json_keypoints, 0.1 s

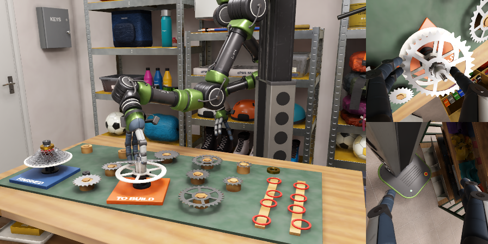R 92 -143 844, -4 56 -82, 63 65 42, 126, tips 0 -75 146, 12 74 147, -12 74 147. L 506 589 1000, -7 28 -96, -36 89 28, 94, tips 0 55 146, 12 -57 147, -12 -56 147. Base. Camera 427 1541 1352, -6 -97 -24, -100 7 -2
{"right": {"points": [97.1, -210.6, 942.6, 45.9, -190.6, 813.3, 138.1, -95.0, 874.2], "thumb": [0.0, -74.9, 145.6], "index": [11.5, 73.7, 146.7], "middle": [-11.5, 73.7, 146.7]}, "left": {"points": [514.5, 556.4, 1114.9, 485.6, 640.1, 1015.9, 526.5, 538.8, 983.7], "thumb": [0.0, 54.7, 146.0], "index": [11.5, -56.7, 146.9], "middle": [-11.5, -55.9, 147.3]}, "base": [0.0, 0.0, 0.000]}

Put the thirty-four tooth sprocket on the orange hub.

{"right": {"points": [97.0, -210.6, 942.5, 45.8, -190.5, 813.3, 138.0, -94.9, 874.2], "index": [11.5, 73.6, 146.8], "middle": [-11.5, 73.6, 146.8]}, "left": {"points": [513.5, 557.8, 1115.1, 484.8, 642.0, 1015.6, 527.1, 537.8, 983.8], "thumb": [0.0, 58.7, 146.0], "index": [11.5, -57.2, 146.9], "middle": [-11.5, -57.9, 147.3]}, "base": [-0.1, 0.1, 0.000]}
